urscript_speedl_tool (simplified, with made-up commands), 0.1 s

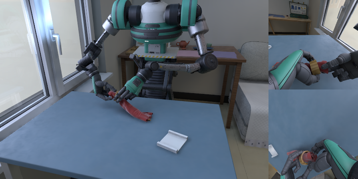R -121 406 913, 91 27 -33, -32 94 -12, 22, tips 15 26 125, 24 64 125, 6 60 126, -10 40 66, -21 39 60. L -88 411 890, -66 73 19, 27 -1 96, 46, tips 15 -16 124, 23 -77 125, 7 -77 125, -10 -42 56, -22 -42 51. Base. Camera 478, -1 39 92, 100 3 0

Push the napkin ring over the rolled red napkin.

right: speedl(in_tool([0.000, 0.000, 0.000, 0.00, 0.00, 0.00]), a=5)
right: rq_move(222)
right: set_thumb([0.002, 0.014, 0.000])
right: set_index([0.000, -0.015, 0.000])
right: set_middle([0.000, -0.018, 0.001])
right: set_ring([0.000, 0.000, 0.000])
right: set_little([0.000, 0.000, 0.000])
left: speedl(in_tool([0.000, 0.000, 0.000, 0.00, 0.00, 0.00]), a=5)
left: rq_move(171)
left: set_thumb([0.000, 0.000, 0.000])
left: set_index([0.000, 0.000, 0.000])
left: set_middle([0.000, 0.000, 0.000])
left: set_ring([0.000, 0.000, 0.000])
left: set_little([0.000, 0.000, 0.000])
set_base([0.000, 0.000, 0.00])
